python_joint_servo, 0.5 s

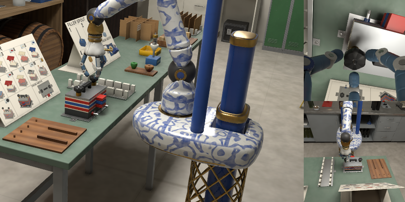R joints -10 13 -14 113 4 55 -80, 452 -16 999, -1 1 -100, 28 96 0, 41, tips 0 -28 147, 24 14 146, -25 14 147. Torso joints 530. Base. Camera -324 1637 1635, 27 -89 -38, -94 -32 8
arm.servo_j([-0.167, 0.234, -0.240, 1.968, 0.073, 0.960, -1.400])
arm.gripper.move(0.041)
arm.move_thumb(0.000, -0.028, 0.147)
arm.move_index(0.024, 0.014, 0.146)
arm.move_middle(-0.025, 0.014, 0.147)
torso.move(0.530)
base.move(0.000, 0.000, 0.000)

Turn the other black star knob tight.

arm.servo_j([-0.055, 0.236, -0.110, 1.973, 0.036, 0.948, -2.209])
